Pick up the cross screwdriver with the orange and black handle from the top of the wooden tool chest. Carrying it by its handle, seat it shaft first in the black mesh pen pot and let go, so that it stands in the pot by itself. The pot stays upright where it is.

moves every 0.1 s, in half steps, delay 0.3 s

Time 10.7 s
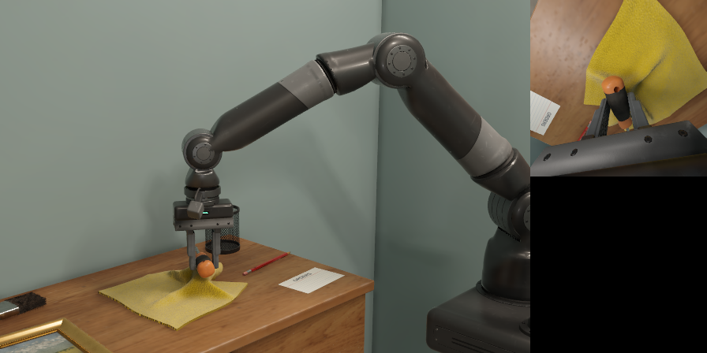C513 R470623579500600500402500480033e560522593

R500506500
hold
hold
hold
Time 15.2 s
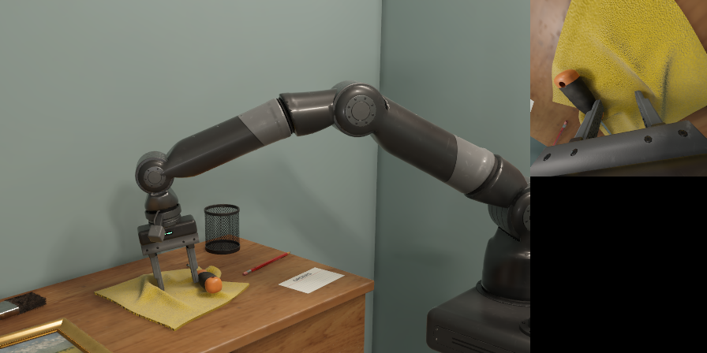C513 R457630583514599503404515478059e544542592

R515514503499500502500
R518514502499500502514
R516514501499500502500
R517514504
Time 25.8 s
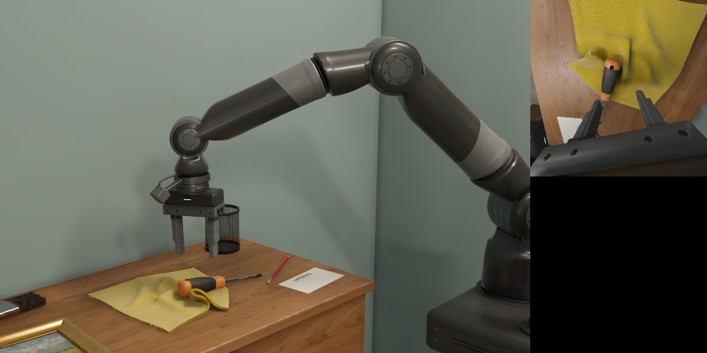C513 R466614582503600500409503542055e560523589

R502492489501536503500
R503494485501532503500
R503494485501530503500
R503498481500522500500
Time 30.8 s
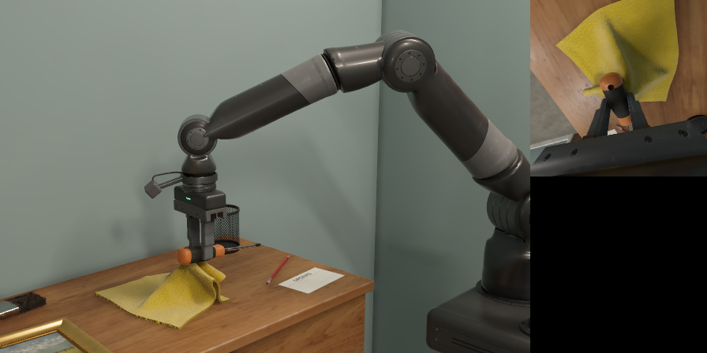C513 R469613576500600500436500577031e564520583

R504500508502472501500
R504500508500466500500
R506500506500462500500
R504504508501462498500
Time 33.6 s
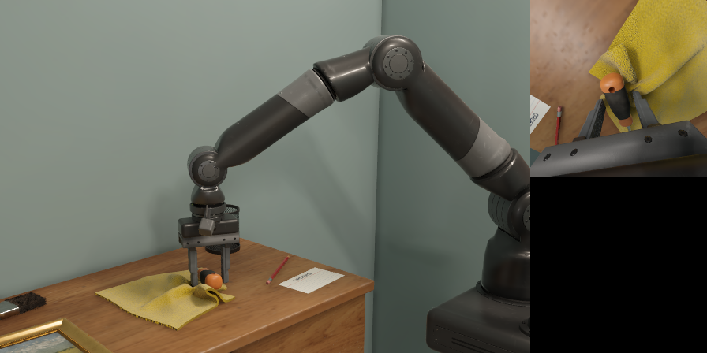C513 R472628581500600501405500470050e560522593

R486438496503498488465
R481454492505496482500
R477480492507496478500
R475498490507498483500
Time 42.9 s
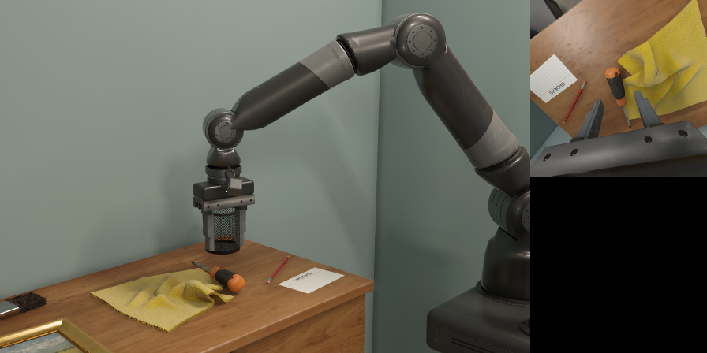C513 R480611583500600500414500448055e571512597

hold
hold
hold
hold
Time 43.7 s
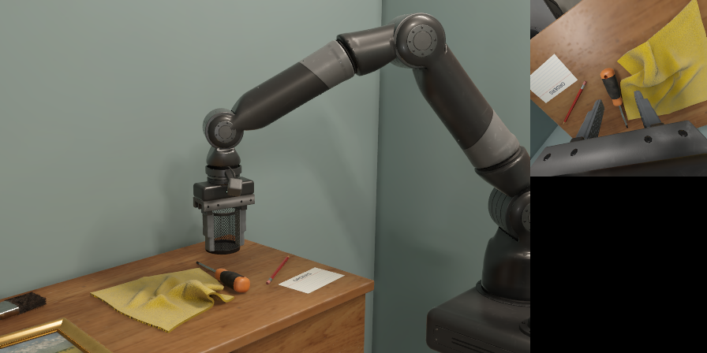C513 R481612583500600500414500448055e571512597

R509556501
R504546501
R502534501
R500524500
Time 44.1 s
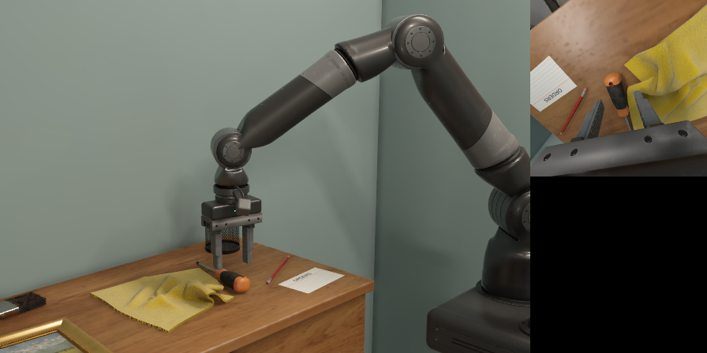C513 R484623584500600500415500448055e570513597

R500512500
hold
R500500500
R500500500500500500460
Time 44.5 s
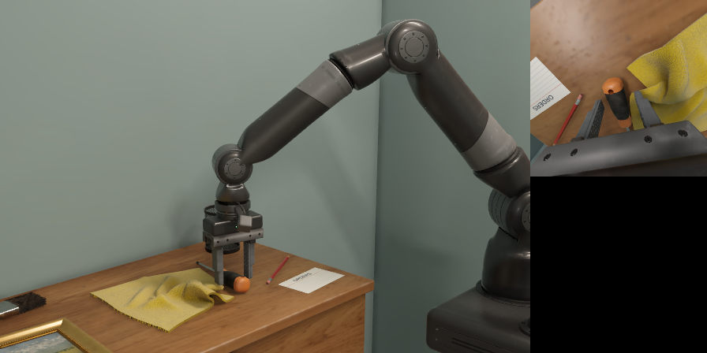C513 R484629584500600500415500448055e567515597

R500500500500500500460
R500498500500500500460
hold
R500500500500500500460
R500500500500500500461
hold
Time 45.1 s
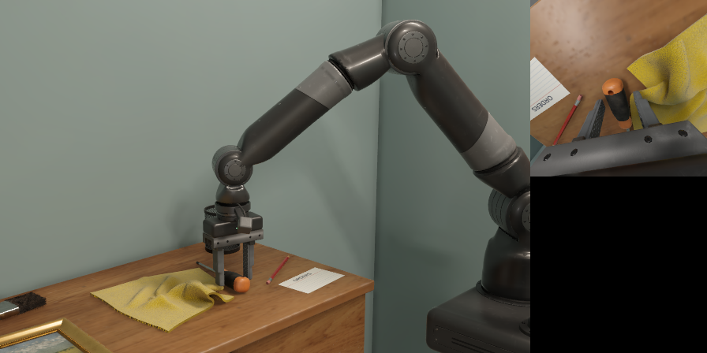C513 R484629584500600500415500448043e567515597

hold
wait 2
R500480500
R500460500
R500442500
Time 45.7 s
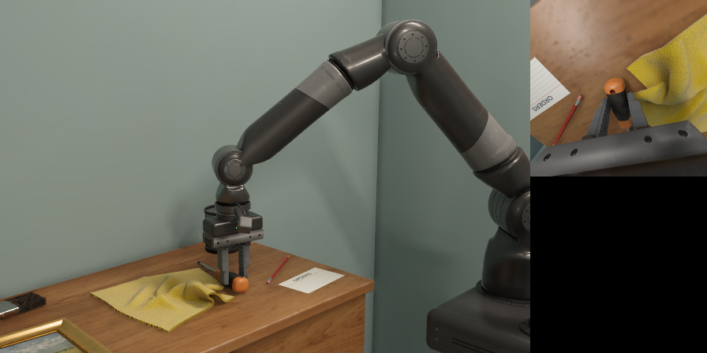C513 R484629584500600500415500448032e567515597

R500436500
R500442500
R500458500
R500478500
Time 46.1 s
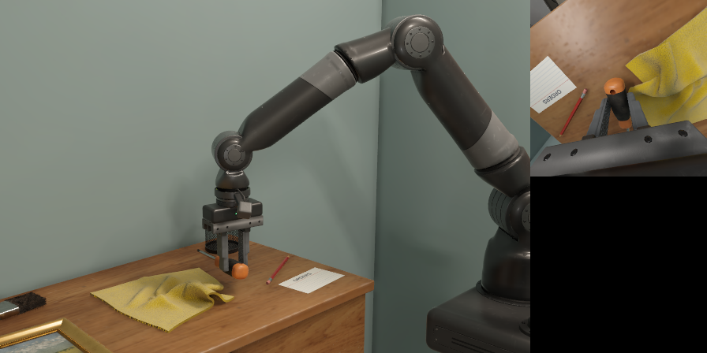C513 R484618584500600500415500448032e572512597

R500492500
hold
hold
R501488503494504501500
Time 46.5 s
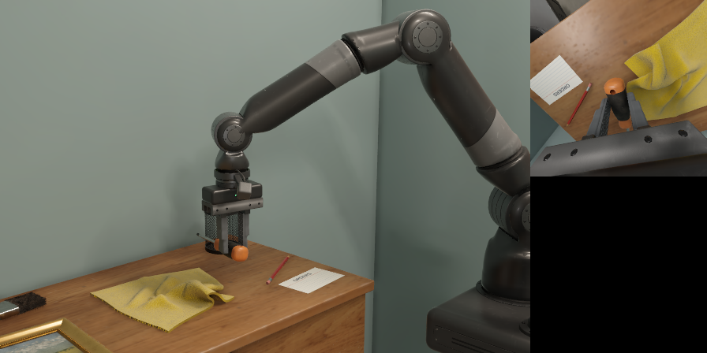C513 R484612584500600500415500448032e574510597

R498478506488508504500
R498464511484512506500
R497456512479516505500
R497448519476518508500
R495444525472520510500
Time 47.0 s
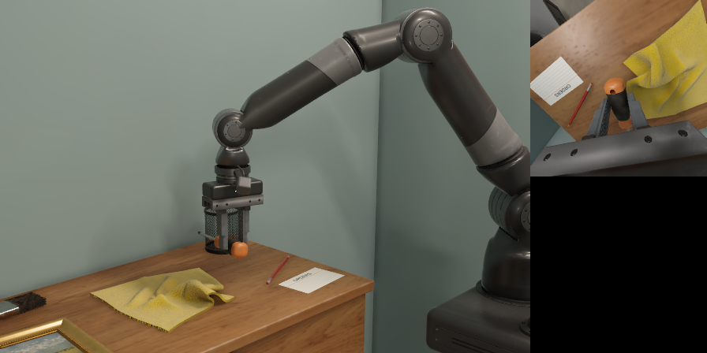C513 R484609585498600495413496451032e576509600

R494442527472520510500
R494444530470520509500
R494446534471520507500
R493446539473522508500
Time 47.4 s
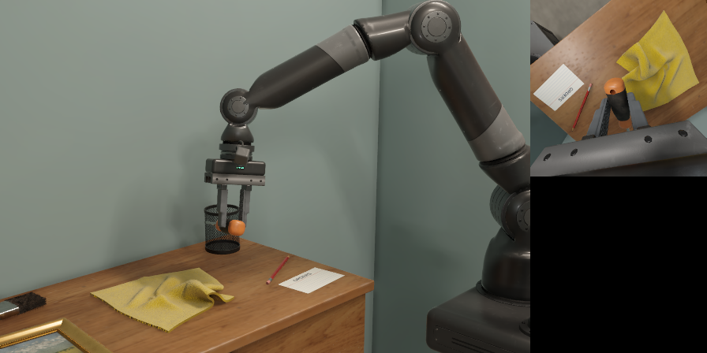C513 R483598589490597477408483466032e583505606

R492446538472522510500
R493448539472522510500
R492454540470520509500
R491454542472520510500
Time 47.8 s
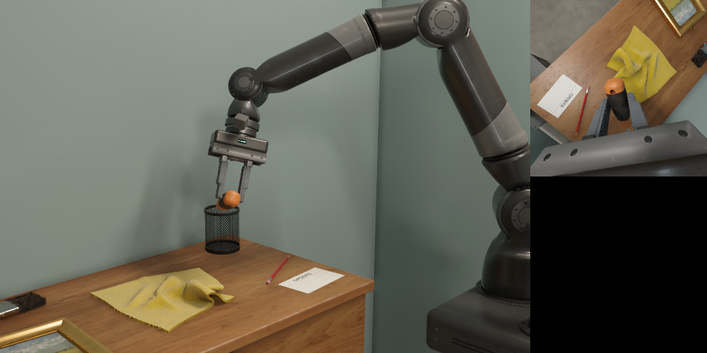C513 R482587596479589460405471485032e589502612

R491458545473520508500
R493460543473520508500
R493464543470520509500
R493466543470522509500
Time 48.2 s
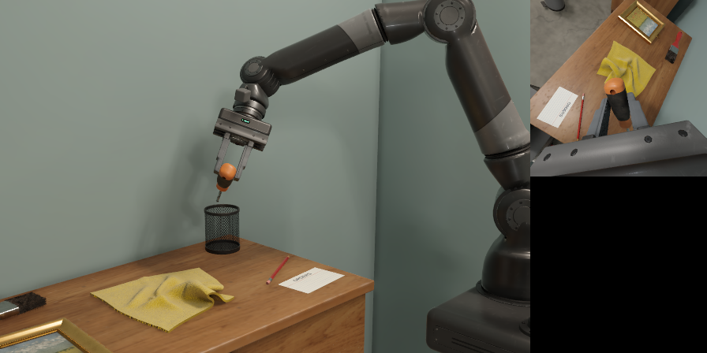C513 R480577605466577446407464507032e594501617

R494470542472522510500
R493474539472520510500
R492480538473520508500
R493486536473520508500
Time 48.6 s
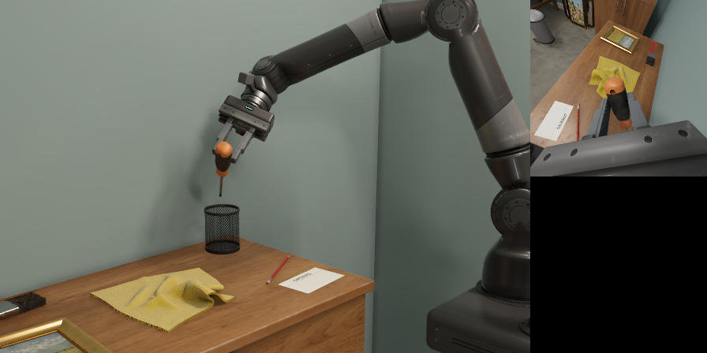C513 R478570614453562437412462529032e597500621

R494490530476518508500
R496494524478516507500
R496496517484512506500
R498500511489508502500
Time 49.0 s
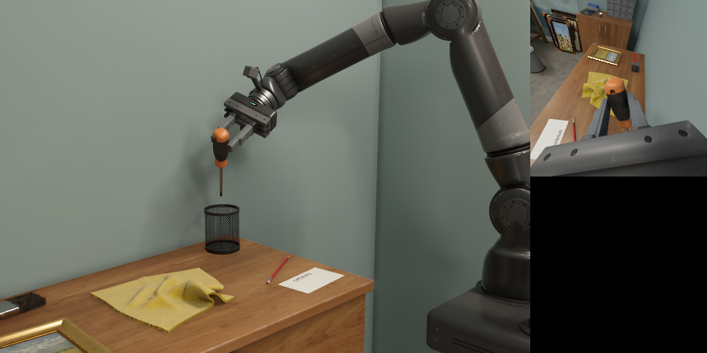C513 R477566622440545435420464549032e598500624

R498500506494504501500
hold
hold
R499516504
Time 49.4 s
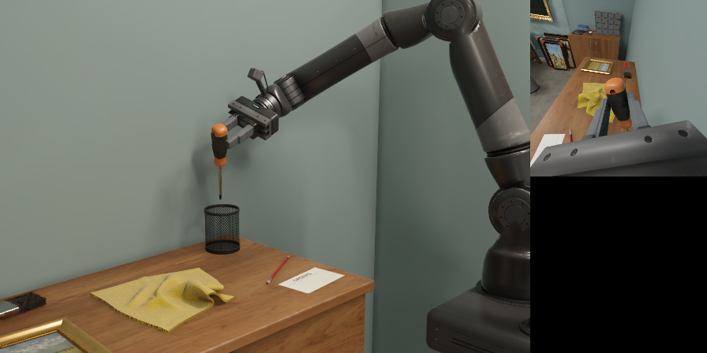C513 R476565625433536435426468559032e598501626

R501536510
R500556517
R499568519503500499500
R500574522
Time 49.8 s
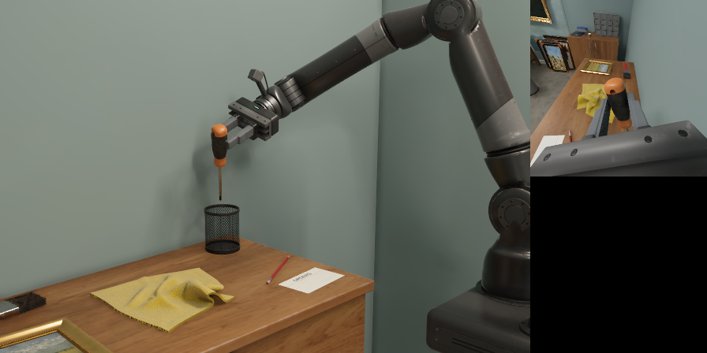C513 R476568626433536435426467559032e597502627

R500572522
R499560519501500498500
R498546513
R501532510503500499500
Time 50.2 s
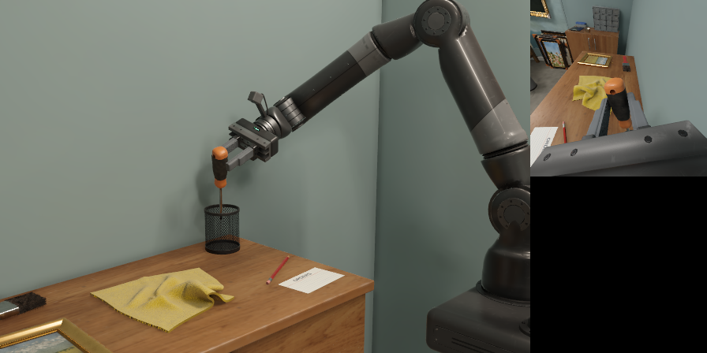C513 R476582630433537435426467558032e591506633

R500524507
R501516506
R499514504
hold
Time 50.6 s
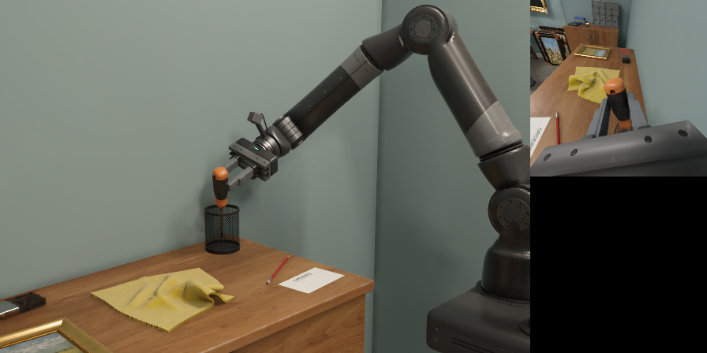C513 R476591633433538436425467558032e588509636

R500502500
hold
hold
R500498500500500500518
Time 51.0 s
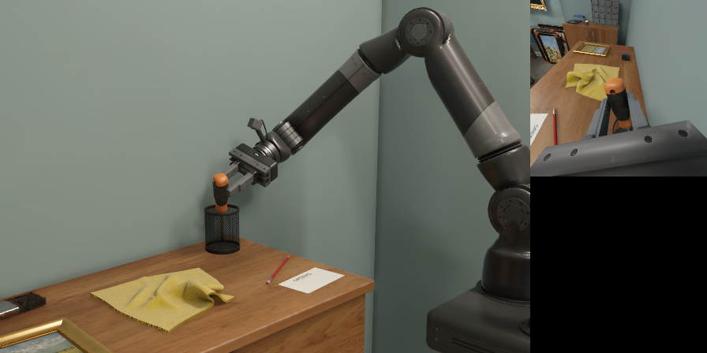C513 R476594633433538436425467558032e587510637

hold
hold
hold
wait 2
R502500501500500500508
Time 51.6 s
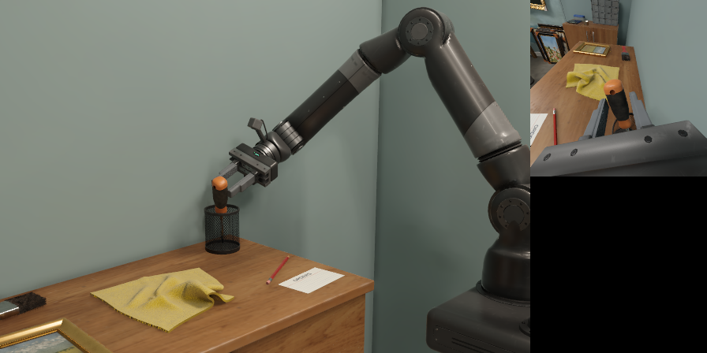C513 R476594633433538436425467558048e587509637

R510494509
R522486522500500500515
R535476533
R543468541500500500513
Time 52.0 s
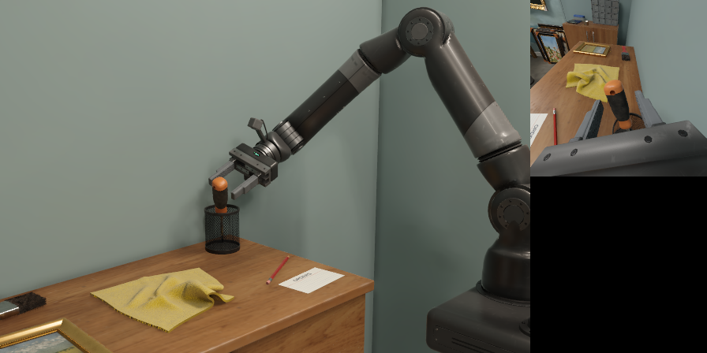C513 R477593634433538436425467558058e587509637

R548458547
R550456551
R546456546
R537460535
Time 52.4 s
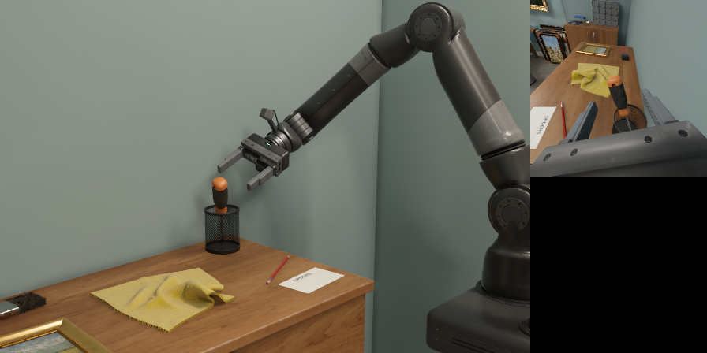C513 R485587642433538436426467558079e594506637

R527468525
R519478518
R510488509
hold
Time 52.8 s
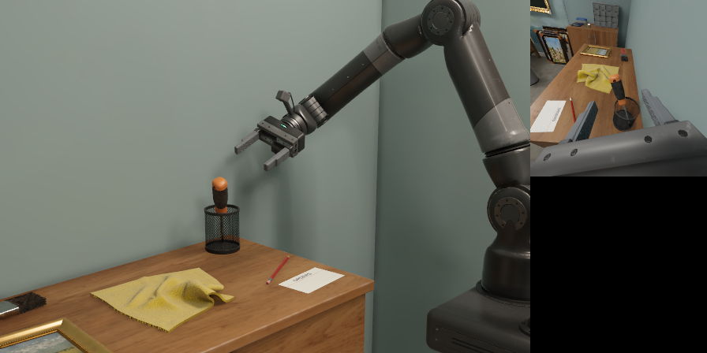C513 R494579650433538436426467558079e600503635

hold
R510502485505500496492
R522506467511500491476
R532510449517498485500
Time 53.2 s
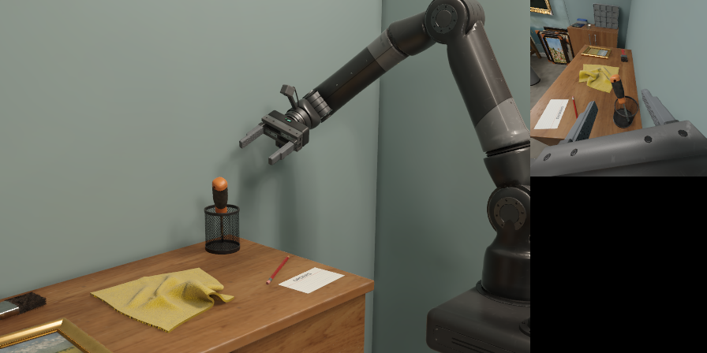C513 R495577651433538436425467558079e601502635

R537520438521496480460
R536528428526496476464
R536536425527496475460
R531542425528496476463
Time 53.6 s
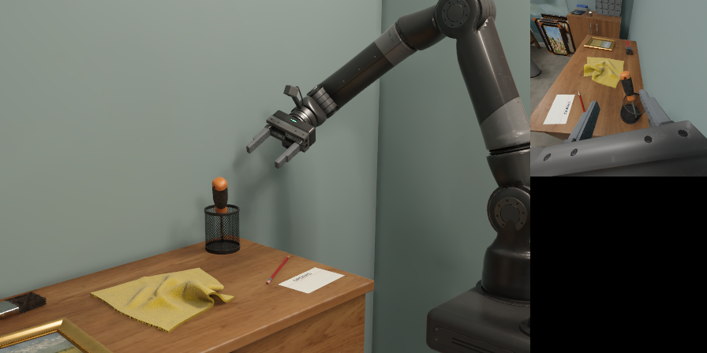C513 R501580642439552440421468553063e607498626

R528548430528496476460
R522552435528496473464
R517554442528496473500
R514558447528496476500
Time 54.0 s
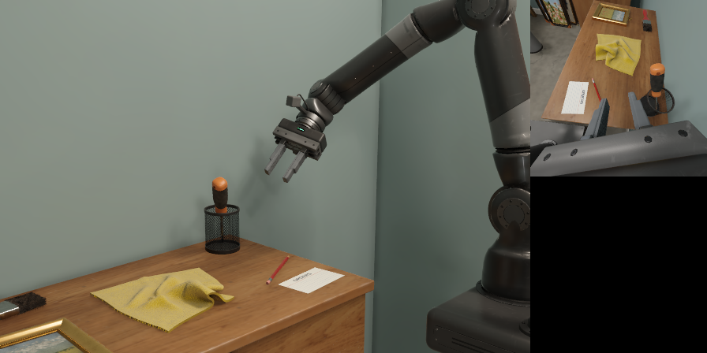C513 R508589626451573451415473545027e613495615

R512558453528496476500
R509560458528496473500
R507560464528496473500
R506560473528498476500
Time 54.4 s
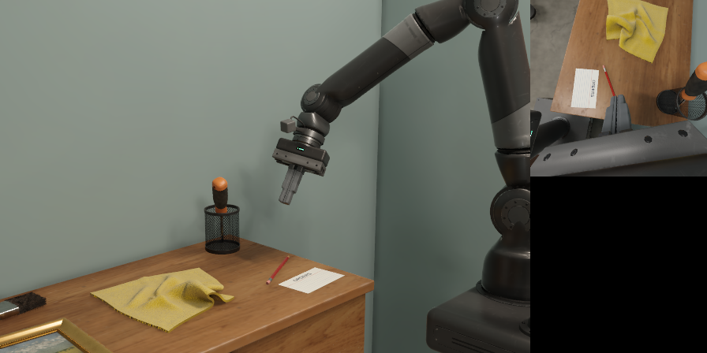C513 R511601615468589467409482538000e611495611

R506558477528498476500
R507556483527496475500
R505554489526496476500
R500554493518498483500
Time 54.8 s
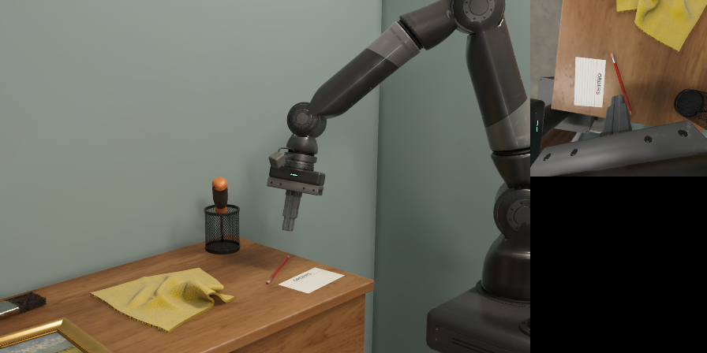C513 R512614608486598485406492533000e601497609

R498554492511498491500
R498548496
R498540496503500499500
R498528499
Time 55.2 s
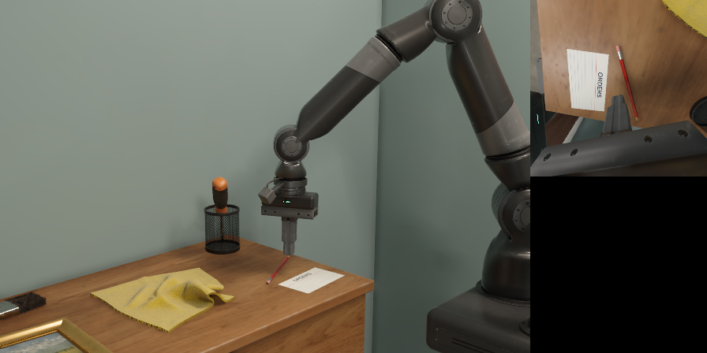C513 R512625606500600499405500530000e589502607

R497520501
R492510504
R487504505
R480502508500508500500
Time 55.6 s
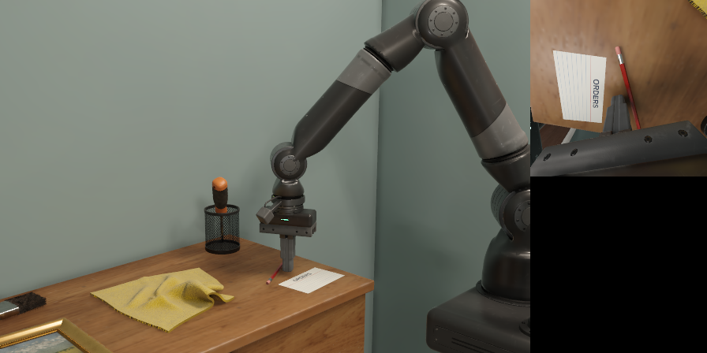C513 R512632606500600500405500530000e585504607

R479502510500516500500
R479502510500520500500
R477502513500520500500
R477502513500522500500
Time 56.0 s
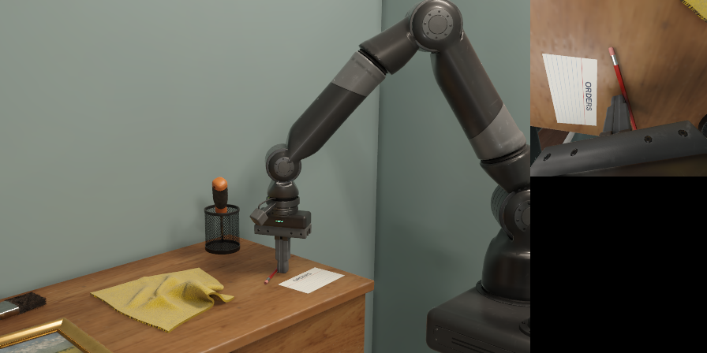C513 R508632607501600500407500536000e582505607

R478502514499522502500
R481502514501520503500
R481502514502518501500
R485502512500516500500
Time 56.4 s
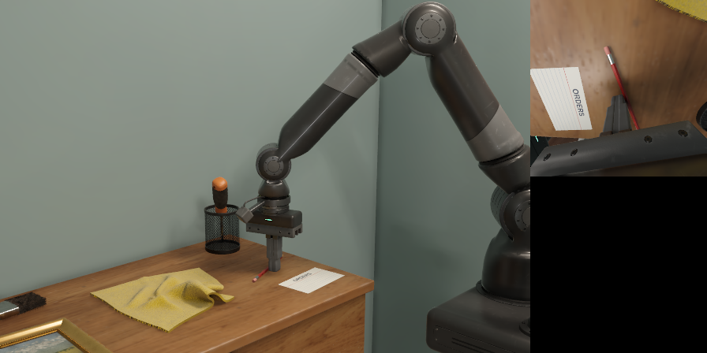C513 R504632610501600500413501550000e579507607

R491500506500512500500
R497486498
R501472484
R493458467500498500500
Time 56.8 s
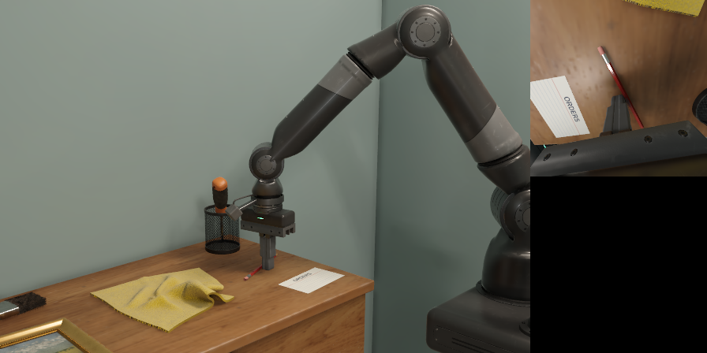C513 R501632612501600500420501560000e577508607

R483456450500496500500
R471460432500496500500
R460466423
R455474417500498500500
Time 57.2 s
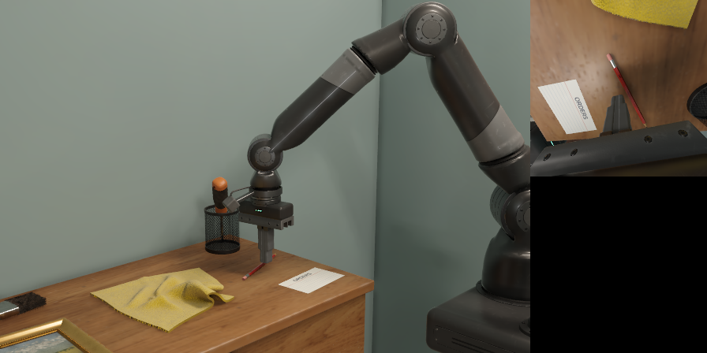C513 R499625605500600500419500559000e580506604

R452482417
R452492417500498500500
R454500418500496500500
R460506427
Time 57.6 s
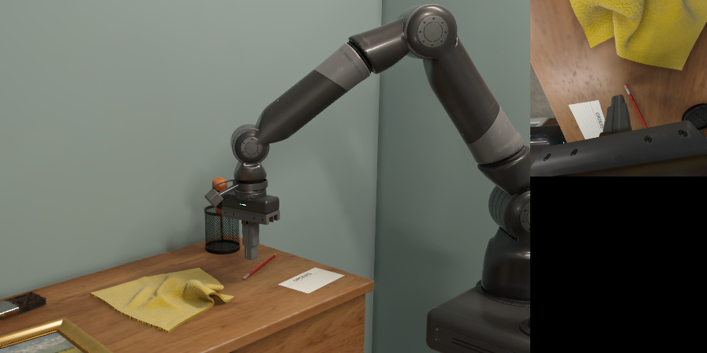C513 R490619588500600500418500558000e576509598

R468512440499498502500
R477518458499498502500e475522490
R486520474
R494512491
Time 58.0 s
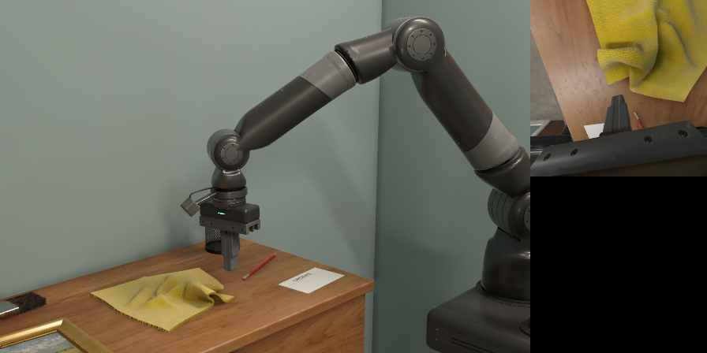C513 R481620573500600500417500556000e568515592

hold
R500500500
hold
R500502500
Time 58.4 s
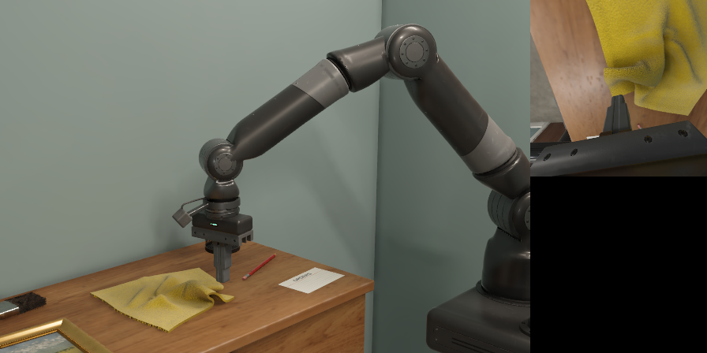C513 R480623570500600500417500555000e566517591

R500516500
R500532500
R502538501
R502534501
R500528500
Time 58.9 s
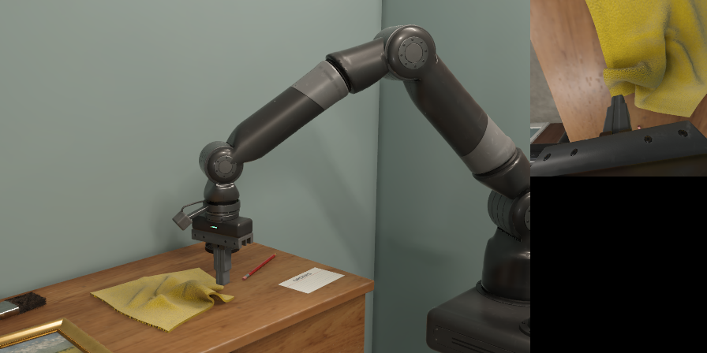C513 R479627570500600500417500555000e564518591

R500520500
R506510502
R514510504
R528510509
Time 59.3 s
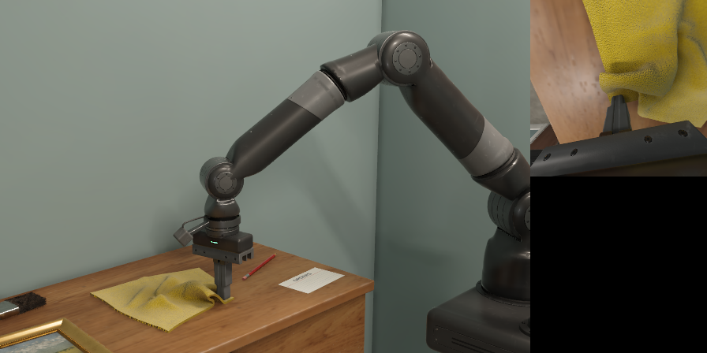C513 R480632570500600500417500555000e563520590

R537510513
R540510515
R540510515
R539510514
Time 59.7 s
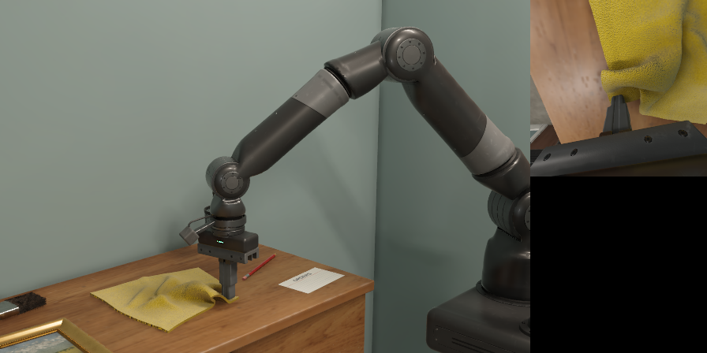C513 R484632571499600500417499555000e566517591

R535510512
R528510509
R518506505
R512490503
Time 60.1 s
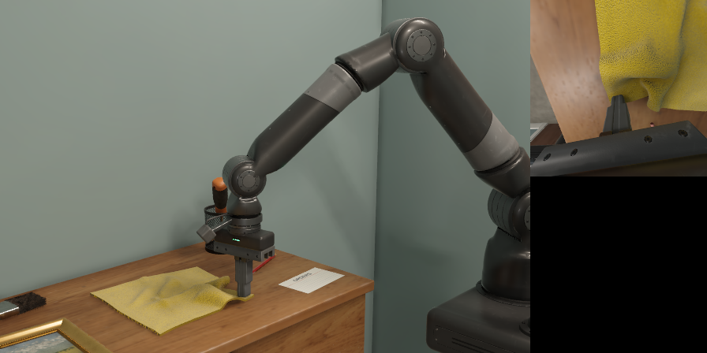C513 R491632574499600500417499555000e570513592

R508466503499500497540
R504436501501500498540
R507416500501498498540
R512412501500498500540
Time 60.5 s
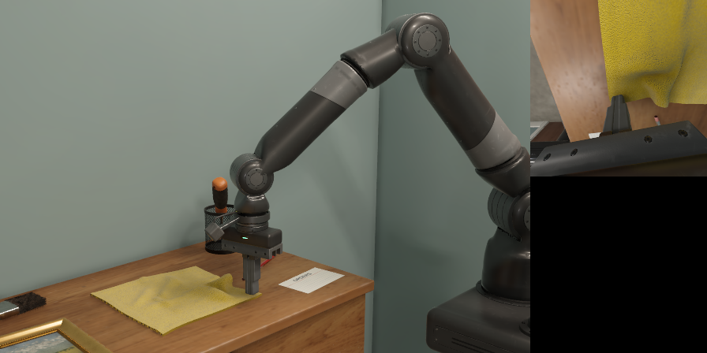C513 R493629574500600500417500555000e573511593

R513420502500500500540
R513436499500500500540
R510456499500500500540
R504478501500500500537
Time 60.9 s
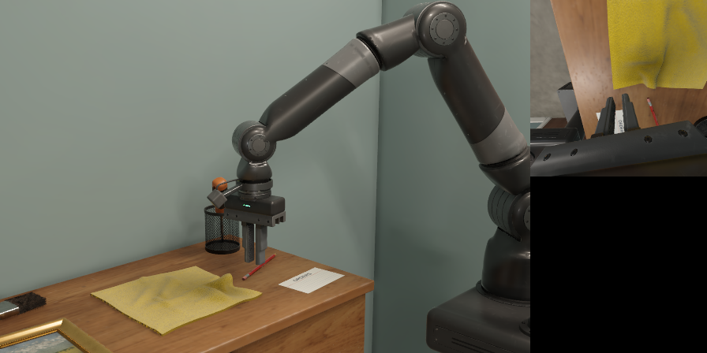C513 R495611574500600500416500555023e582505594

hold
R500500500
hold
hold
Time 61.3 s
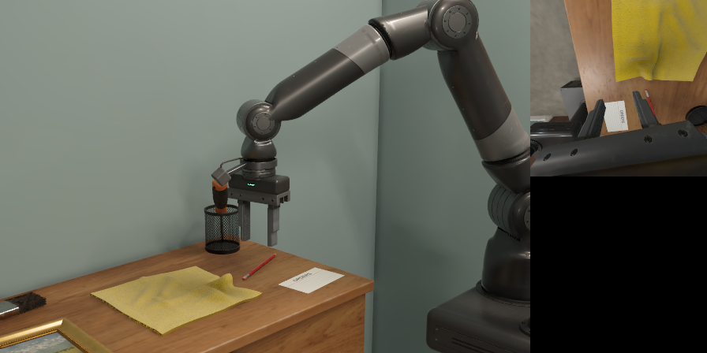C513 R497606574500600500416500555059e585504595

hold
hold
hold
hold
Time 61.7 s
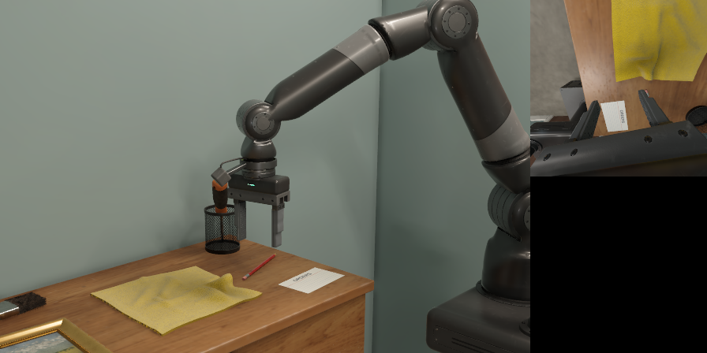C513 R497606574500600500416500555069e585504595

hold
hold
hold
hold
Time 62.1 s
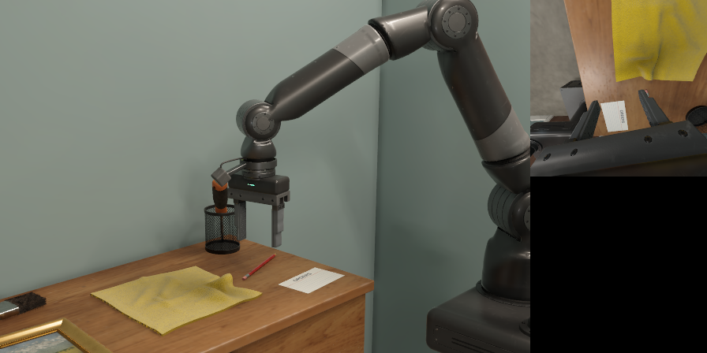C513 R497606574500600500416500555069e585504595

hold
